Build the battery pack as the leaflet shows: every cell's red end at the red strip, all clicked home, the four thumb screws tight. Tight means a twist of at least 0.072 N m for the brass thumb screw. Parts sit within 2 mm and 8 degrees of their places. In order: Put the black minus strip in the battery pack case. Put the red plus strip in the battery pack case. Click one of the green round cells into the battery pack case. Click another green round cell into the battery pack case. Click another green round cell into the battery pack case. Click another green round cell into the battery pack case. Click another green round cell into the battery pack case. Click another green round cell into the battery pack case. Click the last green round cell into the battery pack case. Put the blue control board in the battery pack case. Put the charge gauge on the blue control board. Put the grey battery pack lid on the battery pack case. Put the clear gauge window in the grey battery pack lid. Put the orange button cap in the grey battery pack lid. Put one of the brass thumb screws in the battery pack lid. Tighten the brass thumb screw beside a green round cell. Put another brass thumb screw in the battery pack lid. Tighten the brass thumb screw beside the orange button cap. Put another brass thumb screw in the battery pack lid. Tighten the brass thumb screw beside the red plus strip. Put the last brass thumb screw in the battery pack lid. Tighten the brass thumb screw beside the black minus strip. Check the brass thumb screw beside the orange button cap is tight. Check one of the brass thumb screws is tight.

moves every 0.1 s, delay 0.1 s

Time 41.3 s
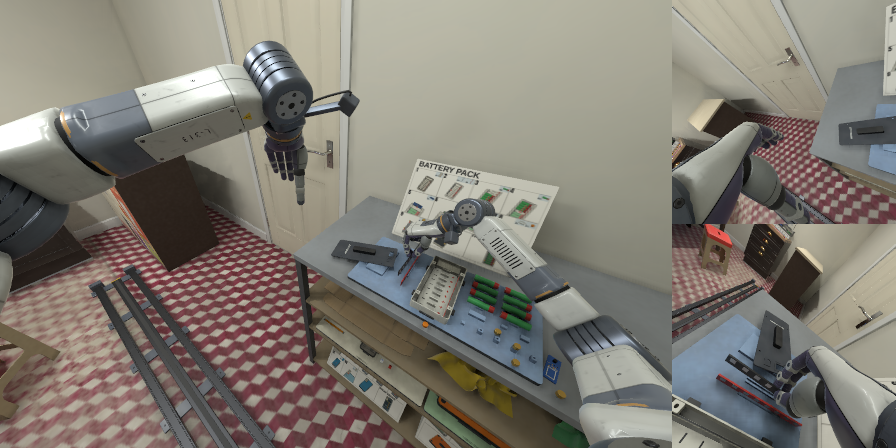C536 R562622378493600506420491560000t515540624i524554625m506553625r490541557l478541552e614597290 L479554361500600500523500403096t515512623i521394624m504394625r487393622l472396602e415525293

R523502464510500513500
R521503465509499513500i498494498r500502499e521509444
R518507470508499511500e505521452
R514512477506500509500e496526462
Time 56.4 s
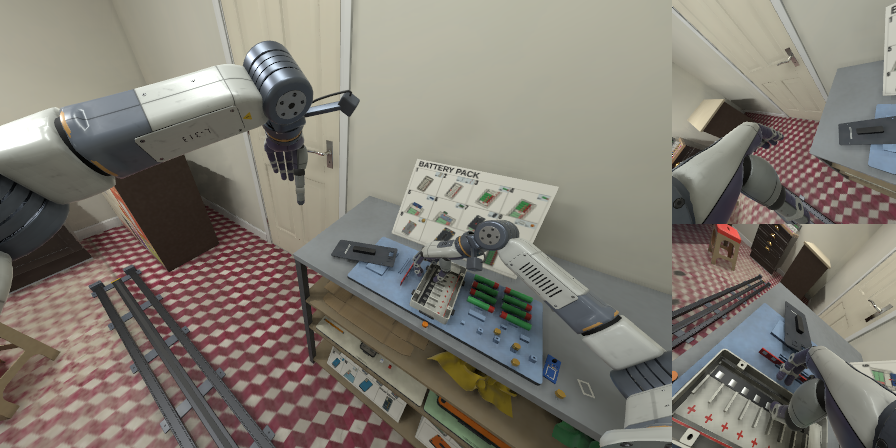C536 R569630365499600500420499560031t515524624i524570625m506570625r490540566l479540559e621597279 L479554361500600500523500403096t515512623i521394624m504394625r487393622l472396602e415525294

R496502503
R496501503
R496501503
R497500502
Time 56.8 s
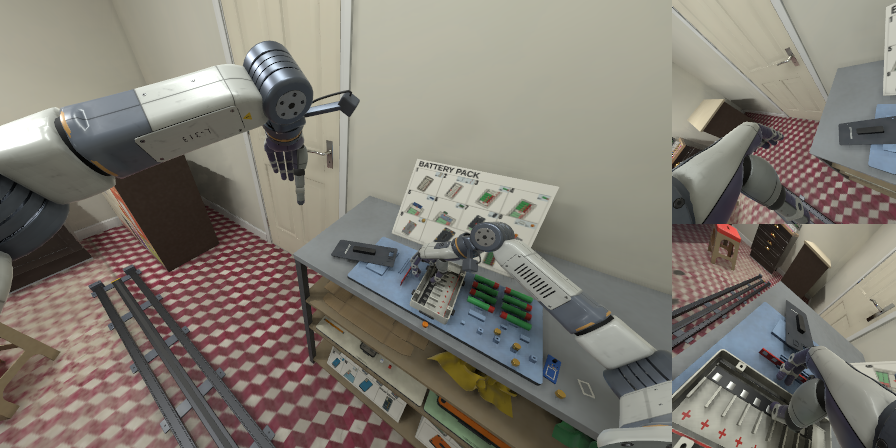C536 R567631366500600500420499560031t515524624i524570625m506570625r490540566l479540559e620598280 L479554361500600500523500403096t515512623i521394624m504394625r487393622l472396602e415525294

R498500501
hold
hold
hold
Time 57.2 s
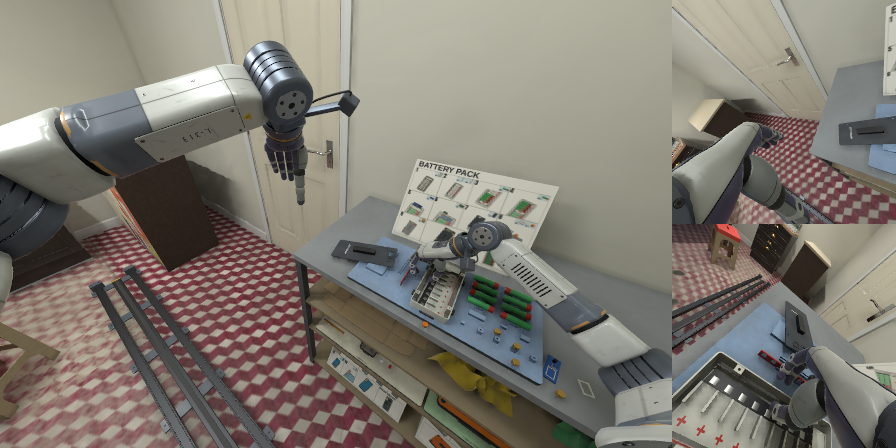C536 R567631366500600500420499560031t515524624i524570625m506570625r490540566l479540559e619598281 L479554361500600500523500403096t515512623i521394624m504394625r487393622l472396602e415525294

R501499500
R502498499
R503497497
R503494497
R503491498
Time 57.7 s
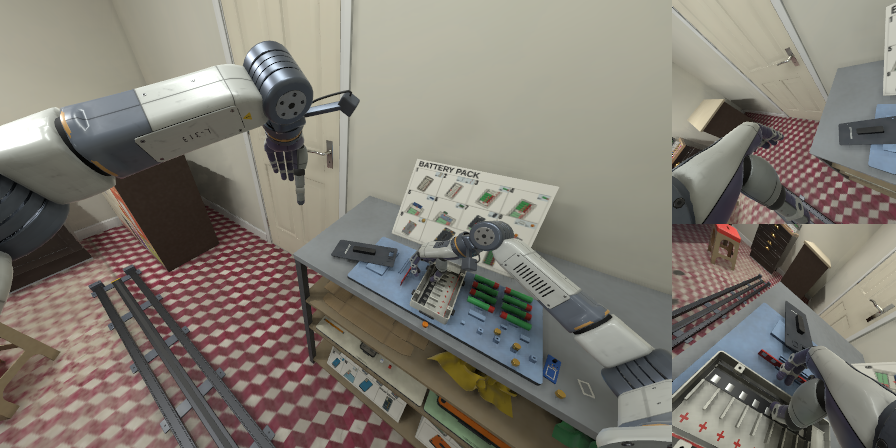C536 R568630366500600500420499560031t515524624i524570625m506570625r490540566l479540559e620597280 L479554361500600500523500403096t515512623i521394624m504394625r487393622l472396602e415525294

R502490499
R501491499
hold
R501497500
